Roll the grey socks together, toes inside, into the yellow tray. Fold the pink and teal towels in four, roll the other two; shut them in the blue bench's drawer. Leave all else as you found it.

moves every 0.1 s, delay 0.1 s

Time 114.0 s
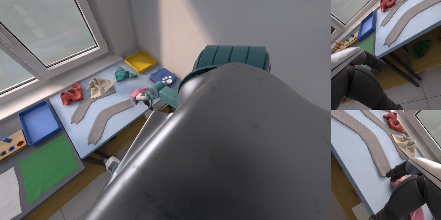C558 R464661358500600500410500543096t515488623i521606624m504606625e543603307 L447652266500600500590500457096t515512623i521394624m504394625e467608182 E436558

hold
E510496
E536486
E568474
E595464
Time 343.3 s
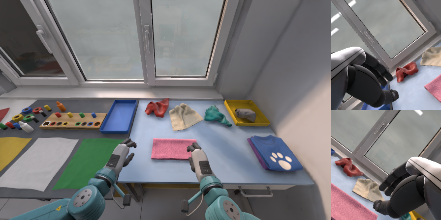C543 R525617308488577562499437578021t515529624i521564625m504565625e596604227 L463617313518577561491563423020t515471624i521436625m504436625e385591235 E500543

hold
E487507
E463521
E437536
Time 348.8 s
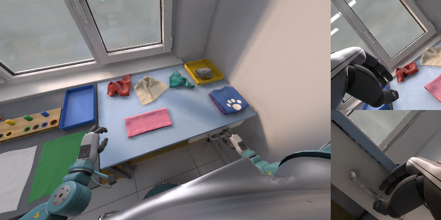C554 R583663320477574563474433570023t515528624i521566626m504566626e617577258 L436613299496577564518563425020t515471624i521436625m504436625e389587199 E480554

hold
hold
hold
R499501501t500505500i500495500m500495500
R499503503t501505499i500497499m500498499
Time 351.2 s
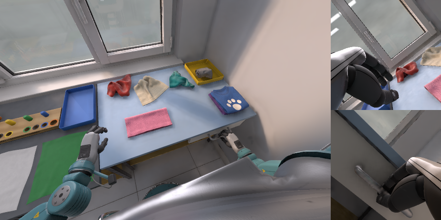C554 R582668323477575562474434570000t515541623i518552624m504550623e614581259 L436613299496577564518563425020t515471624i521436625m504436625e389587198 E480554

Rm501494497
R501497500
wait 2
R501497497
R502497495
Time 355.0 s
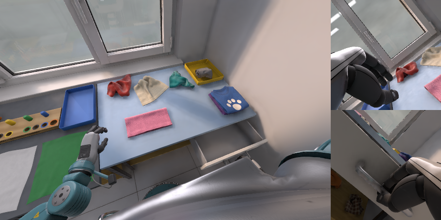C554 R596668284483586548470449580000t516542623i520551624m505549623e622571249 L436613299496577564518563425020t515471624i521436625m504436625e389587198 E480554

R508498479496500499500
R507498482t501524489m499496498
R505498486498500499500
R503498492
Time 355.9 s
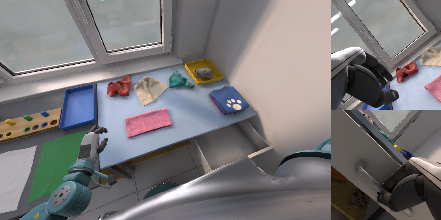C554 R599668276484588544470453583000t515543623i520552624m504549624e623569247 L436613299496577564518563425020t515471624i521436625m504436625e389587198 E480554

R505498488
R505498488498499499500t501525488i497483492m500495497
R504498488498499499500
R503498491
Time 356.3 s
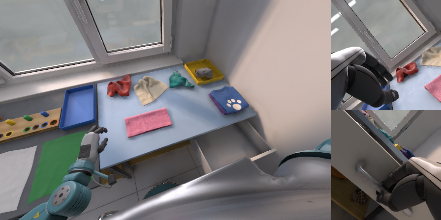C554 R601668272485589543470455584000t516542623i523551625m504549624e623569246 L436613299496577564518563425020t515471624i521436625m504436625e389587198 E480554

Ri496485493m500496498
hold
hold
Ri498481491
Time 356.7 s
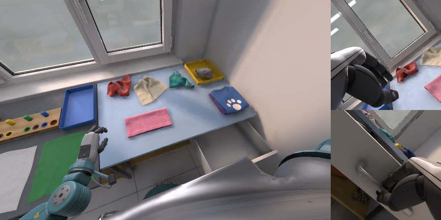C554 R601668270485590542469456584000t515543623i521552625m503548624e623568245 L436613299496577564518563425020t515471624i521436625m504436625e389587199 E480554

R502498496499500500500
R504498492
R505498489498500499500
R505498488
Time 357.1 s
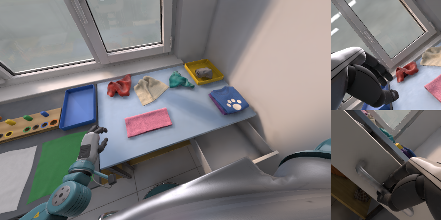C554 R602668268485590541470456585000t515543623i521552625m503548624e623568245 L436613299496577564518563425020t515471624i521436625m504436625e389587198 E480554

R505498489498500499500
R505498488498500499500
R505498490498499499500
hold
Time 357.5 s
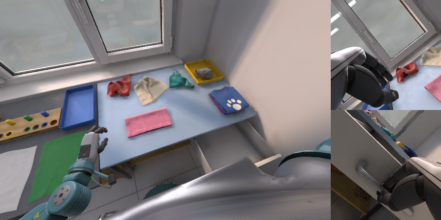C554 R603669265486591539469458586000t515543623i521552625m503548624e623568244 L436613299496577564518563425020t515471624i521436625m504436625e389587199 E480554

hold
R502498499500500499500
hold
hold
R503498495
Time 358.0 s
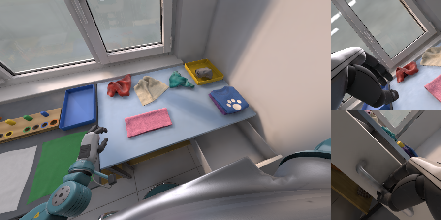C554 R603669264486591539469459586000t515543623i521552625m503548624e623568244 L436613299496577564518563425020t515471624i521436625m504436625e389587199 E480554

R504498491499500499500
R505498488498500499500
R505498488498500499500
R505498489498499499500
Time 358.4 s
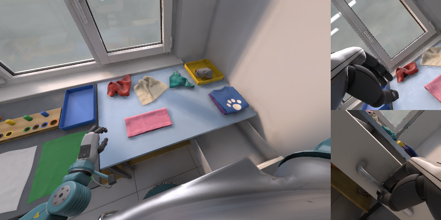C554 R604669262486592538469460586000t515543623i521552625m503548624e623568243 L436613299496577564518563425020t515471624i521436625m504436625e389587199 E480554

R505498489498499499500
R504498492i498480490m501497498
R503498495499500499500
hold
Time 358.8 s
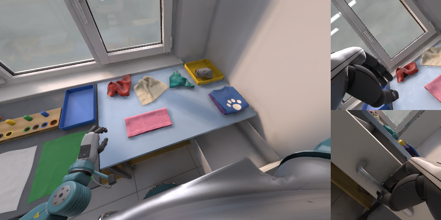C554 R605669258487592536468462587000t515543623i521552625m504548624e623567242 L436613299496577564518563425020t515471624i521436625m504436625e389587199 E480554

hold
R503498494
R504497490498500499500
R505497488
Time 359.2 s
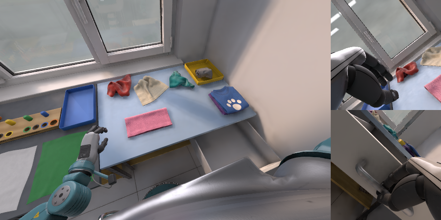C554 R605669258487592536469462587000t515543623i522552625m504549624e623567242 L436613299496577564518563425020t515471624i521436625m504436625e389587199 E480554

R505498488498499499500
R505498488498499499500
R505497488
hold
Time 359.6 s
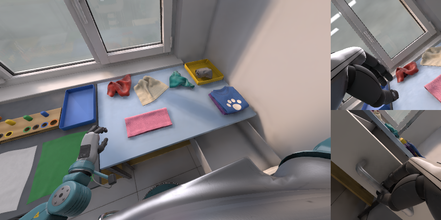C554 R607669254488593534468464588000t515543623i522551625m504549624e623567241 L436613299496577564518563425020t515471624i521436625m504436625e389587199 E480554

R502498495499500499500
hold
R502497498
hold
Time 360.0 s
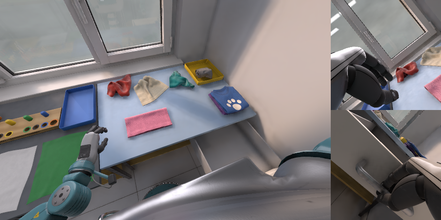C554 R607669252488594533468465588000t515543623i522551625m504549624e623567240 L436613299496577564518563425020t515471624i521436625m504436625e389587199 E480554

Rt501513495i498490496m500498499
R502498498t499500500i500499500m500499500
Rt500499500i500501500m500501500
Rt500499500i501501500m500502500
Rt500499499i500501499m500503499
R501499498t500498499i500501499m500503499
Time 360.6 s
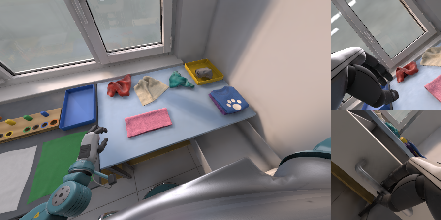C554 R608668252488594533468465588000t515540624i522555626m504551624e623567240 L436613299496577564518563425020t515471624i521436625m504436625e389587199 E480554

Rt500490500i500509500m500512501
Rt500484501i499515499m500514500
Rt500487501i499516499m501517500
Rt500493501i499507500m501510501
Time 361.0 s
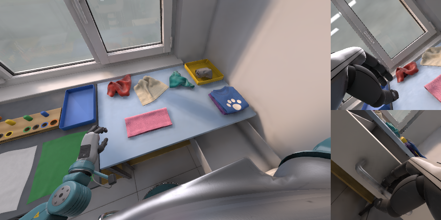C554 R608668251489594532468466588020t515529624i522566625m504562624e623566240 L436613299496577564518563425020t515471624i521436625m504436625e389587199 E480554

Rm500508501
Ri500498501m500505501
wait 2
R499500501
Rm500502501
R500500500
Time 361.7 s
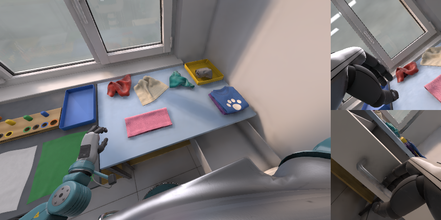C554 R608668251488594533468465588030t515525624i521569625m504571625e623567240 L436613299496577564518563425020t515471624i521436625m504436625e389587199 E480554

R500501500m500501501
Rm500499500
hold
R500500499m500498499
Rm500498499
hold
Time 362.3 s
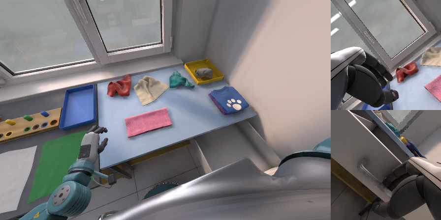C554 R608668251489594533468465588030t515525624i521569625m504571625e623567240 L436613299496577564518563425020t515471624i521436625m504436625e389587199 E480554

hold
R501493497
R502483495
R503472494498500500500
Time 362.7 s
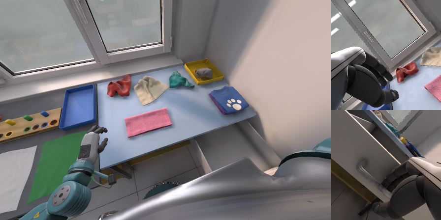C554 R608666250489594533468466588030t515525624i521570626m504570625e624566240 L436613299496577564518563425020t515471624i521436625m504436625e389587199 E480554

R503465494497500499500
R501461496496499498500
R500460500495499498500e508473537
R497462508493500498500e504474547
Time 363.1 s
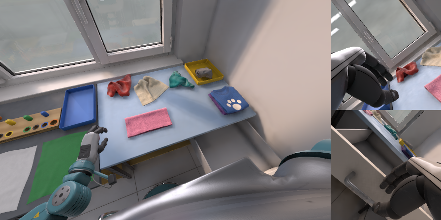C554 R609651248490596527467471590030t515525624i521569626m504570625e628555248 L436613299496577564518563425020t515471624i521436625m504436625e389587199 E480554

R494465517491500497500e500471551
R490468523489500496500
R488471527488500496500
R487474530488499496500
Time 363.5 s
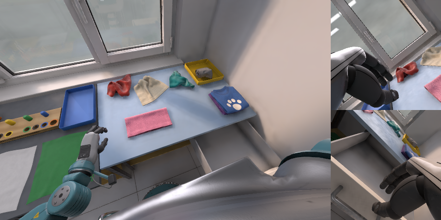C554 R606637255496599513466486593030t515525624i521569626m504570625e629542269 L436612298496577564518563425020t515471624i521436625m504436625e389587199 E480554

R486477531489498496500
R483482533491497497500
R481488534494495497500
R480492535495494498500
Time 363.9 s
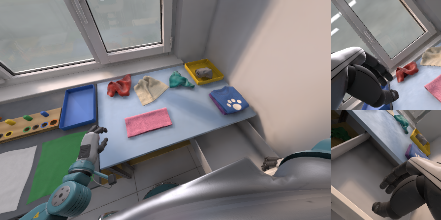C554 R600628268501600498463502593030t515525624i521569626m504570625e620527290 L436612299496577564518563425020t515471624i521436625m504436625e389587199 E480554

R480493535495494498500
R480493536496494498500
R480494534496493498500
R484495528496494499500
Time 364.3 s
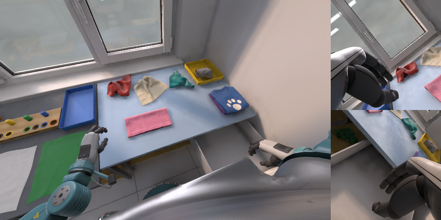C554 R592625282505599491454510588030t515525624i521569625m504570625e609516301 L436612299496577564518563425020t515471624i521436625m504436625e389587199 E480554

R489496520497496499500
R494498511
R498499504
hold
